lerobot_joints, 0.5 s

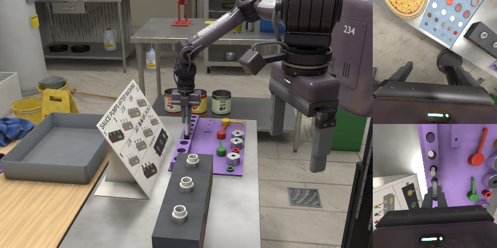R joints 86 84 -120 79 -57 6 23, 357 -579 910, 0 0 -100, -90 44 0, 10. L joints -19 139 27 99 -81 45 123, 457 342 1297, 0 0 -100, 0 -100 0, 110. Torso joints 861. Base. Camera 774 817 1601, -26 -86 -44, -96 29 -2
{"right_j1.pos": 86.1, "right_j2.pos": 84.3, "right_j3.pos": -119.6, "right_j4.pos": 79.2, "right_j5.pos": -56.5, "right_j6.pos": 5.6, "right_j7.pos": 22.9, "right_grip.pos": 9, "left_j1.pos": -18.7, "left_j2.pos": 139.3, "left_j3.pos": 27.4, "left_j4.pos": 98.8, "left_j5.pos": -80.9, "left_j6.pos": 45.2, "left_j7.pos": 123.0, "left_grip.pos": 100, "t1.pos": 861.2, "forward.pos": 0.0, "left.pos": 0.0, "turn_left.pos": 0.0}

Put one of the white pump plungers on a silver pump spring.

{"right_j1.pos": 95.0, "right_j2.pos": 89.2, "right_j3.pos": -108.1, "right_j4.pos": 93.1, "right_j5.pos": -76.5, "right_j6.pos": -0.6, "right_j7.pos": 30.1, "right_grip.pos": 0, "left_j1.pos": -18.9, "left_j2.pos": 139.4, "left_j3.pos": 27.4, "left_j4.pos": 98.5, "left_j5.pos": -80.8, "left_j6.pos": 45.2, "left_j7.pos": 122.9, "left_grip.pos": 100, "t1.pos": 861.1, "forward.pos": 0.0, "left.pos": 0.1, "turn_left.pos": 0.0}
